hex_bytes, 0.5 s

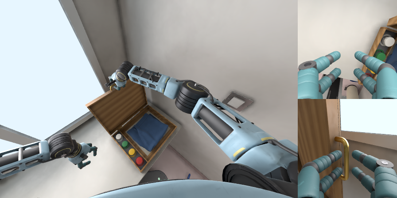R -215 434 496, -49 74 45, -55 -67 50, 17, tips 19 -17 131, 19 16 131, -19 16 131, -19 -17 131. L -324 614 105, 0 100 0, 46 0 89, 25, tips 19 21 131, 19 -20 131, -19 -20 131, -19 20 131. Base. Head -8 50. Camera 856, 0 77 64, 100 0 0

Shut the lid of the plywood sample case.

8047FC84082D801801D93800800800800800800800800800800800800800800800800800800C72800800800800800800800800800800800800800800800800800
